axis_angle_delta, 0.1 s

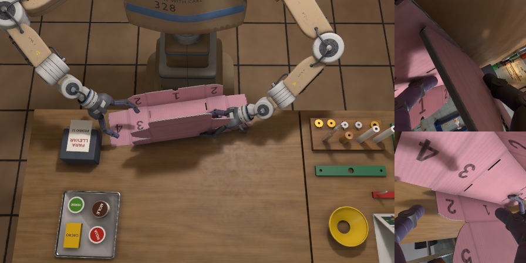R 440 -203 887, 23 62 -75, -71 63 31, 95, tips 0 -56 146, 0 55 146. L 430 71 830, 13 -87 -48, 91 -9 40, 60, tips 0 38 146, 0 -38 147. Base. Camera 859 47 2103, -31 0 -95, -1 100 0

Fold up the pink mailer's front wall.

right position: 3.1 2.2 -2.2; rotation: -0.78 0.00 -0.62 4.4; gripper: 9.5; thumb: 0.0 -0.1 0.0; index: 0.0 0.0 0.1
left position: -0.3 0.3 -1.5; rotation: 0.79 -0.61 -0.07 1.8; gripper: 8.3; thumb: 0.0 -0.4 0.0; index: 0.0 -2.8 -0.1
base: 0.0 0.0 0.0
